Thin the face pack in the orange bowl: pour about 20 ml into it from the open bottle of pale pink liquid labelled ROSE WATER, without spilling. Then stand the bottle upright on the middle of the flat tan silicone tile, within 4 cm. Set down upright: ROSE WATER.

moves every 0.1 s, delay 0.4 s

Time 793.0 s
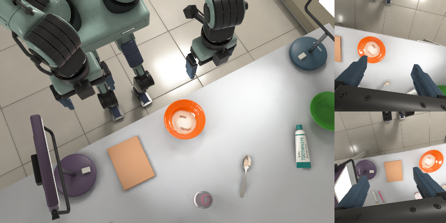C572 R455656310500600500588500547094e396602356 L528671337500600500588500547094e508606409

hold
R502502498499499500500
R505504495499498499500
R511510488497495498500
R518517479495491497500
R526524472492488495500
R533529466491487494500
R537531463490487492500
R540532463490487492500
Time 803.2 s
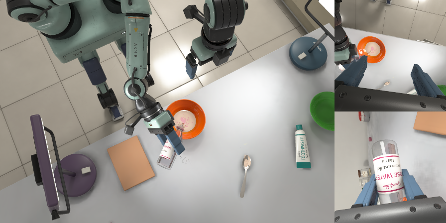C572 R508717287552545427455587522049e473650393 L528671337500600500588500547094e508606409

hold
hold
hold
hold
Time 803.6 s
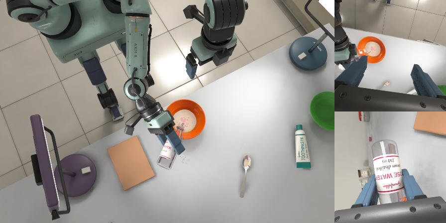C572 R508717287552545427455587522049e473650393 L528671337500600500588500547094e508606409

hold
R500500500502501498500
R500500500504503495500e499497498
R500500500507506490500
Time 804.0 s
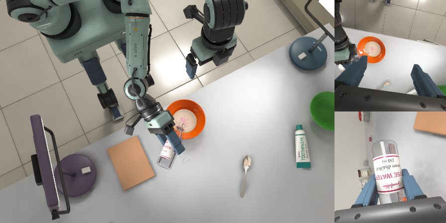C572 R508717287552545427455587522049e473650393 L528671337500600500588500547094e508606409

R500499500509508487500
R499495500511510485500
R499491500511510485500
R499491500512510485500
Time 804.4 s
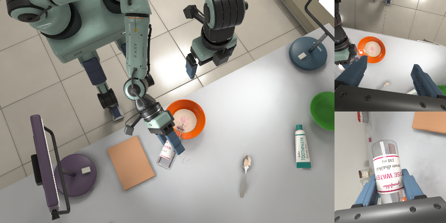C572 R508717287552546428459587526049e473650392 L528671337500600500588500547094e508606409

R499493500511510485500
R499493499512510484500
R499491499512511483500
R497488499512511483500
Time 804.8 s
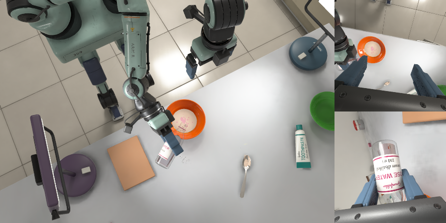C572 R508715287551545427478589540049e471645390 L528671337500600500588500547094e508606409

R496487499512512483500
R494488498512512483500
R492489497512512483500
R490490497512512483500
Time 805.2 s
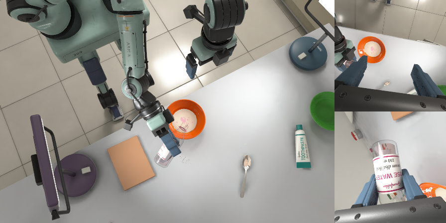C572 R507712286551546427501584554049e468638386 L528671337500600500588500547094e508606409

R489490496511513483500
R488490496511513483500
R487491496511513483500
R485491495511514483500
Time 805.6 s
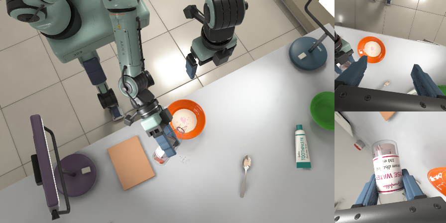C572 R505708286550546426526573563049e463631383 L528671337500600500588500547094e508606409

R483492495511514483500
R482493495510514483500
R481493494510514483500e488489493
R479494493510515484500e488490493
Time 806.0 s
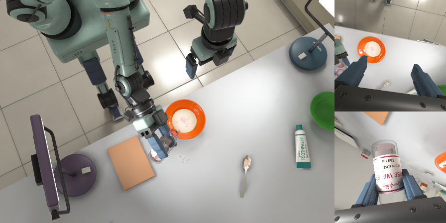C572 R501705284548545425550557566049e459625379 L528671337500600500588500547094e508606409

R478494492509515484500
R476495492509515483500
R475496492509515483500
R476496492508514484500
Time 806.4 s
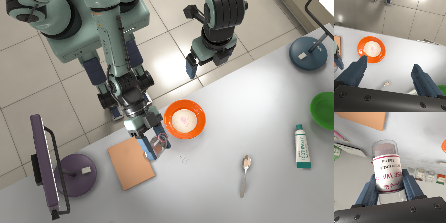C572 R495703283544545423570536561049e454621376 L528671337500600500588500547094e508606409

R477497492506513487500
R482498494504510490500
R487499496503507494500
R493500498502504497500
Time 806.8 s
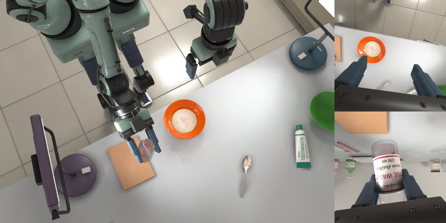C572 R487701280539546420585515550049e449617373 L528671337500600500588500547094e508606409

hold
hold
hold
hold
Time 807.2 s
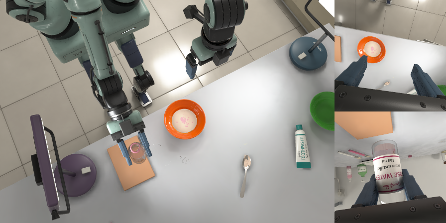C572 R481700278535546418592502540049e445615370 L528671337500600500588500547094e508606409

hold
hold
hold
hold
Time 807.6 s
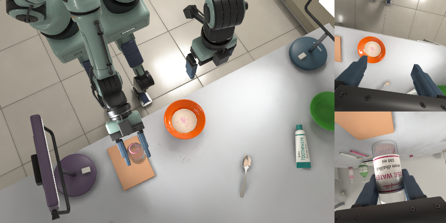C572 R480700278534546418592502539049e445615370 L528671337500600500588500547094e508606409

R496499499500501499500
R492499497500503499500
R485504494500505500500
R480511492500507500500
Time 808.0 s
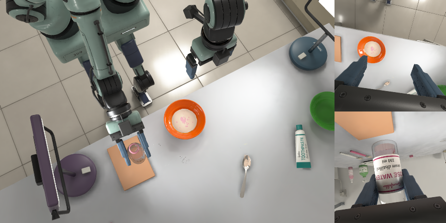C572 R480700278534546418592502539049e445615370 L528671337500600500588500547094e508606409

R481520492500507500500
R486527494500506500500
R493528497
R497524499
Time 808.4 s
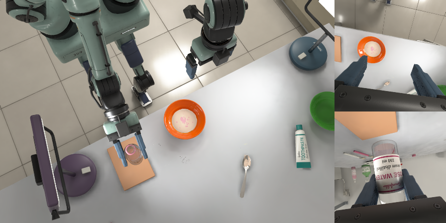C572 R477701277531546417593501536049e445615370 L528671337500600500588500547094e508606409

R499517499
R500512500
R500508500
R500506500
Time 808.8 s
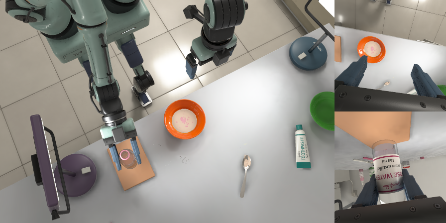C572 R473710275526546415595501530049e449620367 L528671337500600500588500547094e508606409

R500504500
R500503500
R500502500
hold
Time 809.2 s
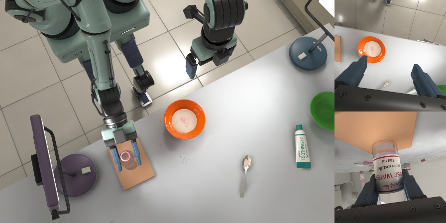C572 R472714275526546415595501530049e452623364 L528671337500600500588500547094e508606409

hold
R500501500500500500540
R500501500500500500540
R500501500500500500540
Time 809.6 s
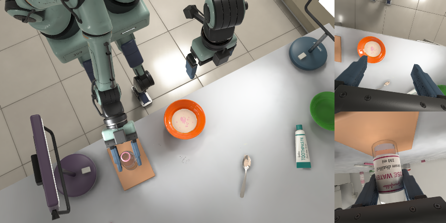C572 R472715275526546415595501530049e452624364 L528671337500600500588500547094e508606409

R500500500500500500515
hold
hold
hold
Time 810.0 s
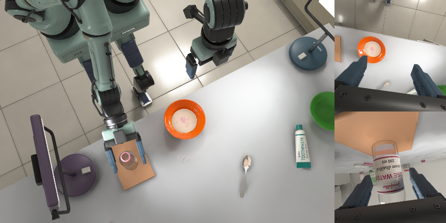C572 R472715275526546415595501530089e452624364 L528671337500600500588500547094e508606409

hold
R500500501
R498499504
R497497510
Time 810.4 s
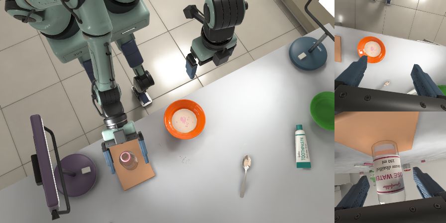C572 R472715275526546415595501530093e452624364 L528671337500600500588500547094e508606409

R494493519
R491490529e496485522
R488485538500501499500e493480529
R486482542e489476533
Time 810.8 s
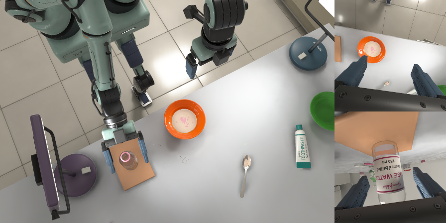C572 R472715275526546415595501530093e452624364 L528671337500600500588500547094e508606409

R487481539e486476531
R489483532e486479527
R492487523e488485520
R495491515e492490514
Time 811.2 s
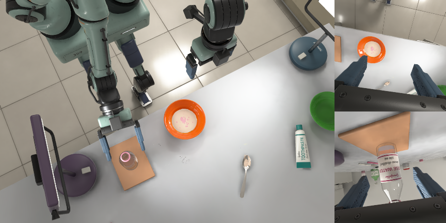C572 R469711286526546415596501529093e451620370 L528671337500600500588500547094e508606409

R498495507e496495508
Re498497503
hold
R500500500
